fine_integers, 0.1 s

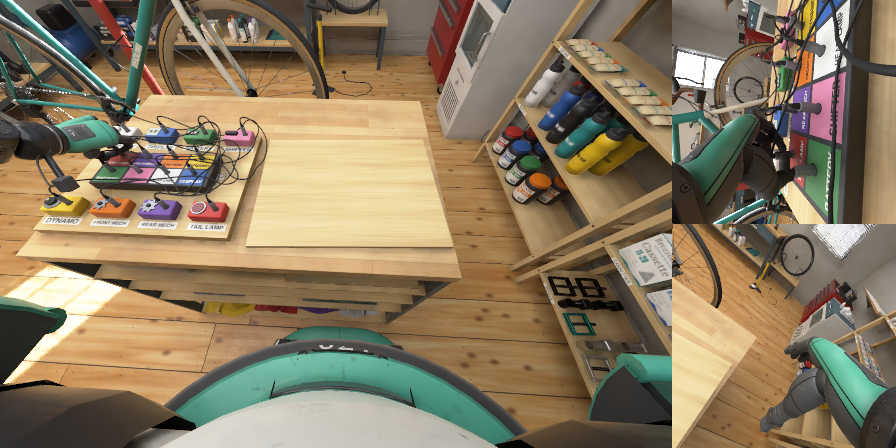R 572 -302 426, 0 0 -100, 100 0 0, 96, tips 15 -12 123, 21 106 124, 4 106 125, -13 107 122, -28 104 102. L 561 602 57, 43 39 -82, -74 67 -7, 0, tips 17 -36 107, 18 -57 110, 6 -45 63, -10 -43 56, -22 -42 51. Base. Head 3 53. Camera 121 3 469, 51 3 -86, 5 -100 -1
57151,-30157,42578,22196,22220,-7,9600,1495,-1203,12306,2111,10564,12424,395,10633,12532,-1255,10668,12163,-2815,10436,10223,56085,60248,5746,-10626,23097,2418,11,1694,-3564,10654,1850,-5695,10971,629,-4454,6317,-1009,-4275,5597,-2173,-4168,5106,0,0,0,507,9198

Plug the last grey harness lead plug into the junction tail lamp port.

57227,-30039,42576,22196,22221,-29,9600,1492,-1201,12307,2112,10562,12425,393,10631,12533,-1256,10666,12164,-2816,10434,10224,56044,60241,4804,-10618,23153,2423,0,2108,-6173,8756,2435,-3135,8830,626,-4452,6326,-1057,-4223,5605,-2103,-4095,5165,9,-3,0,514,9191
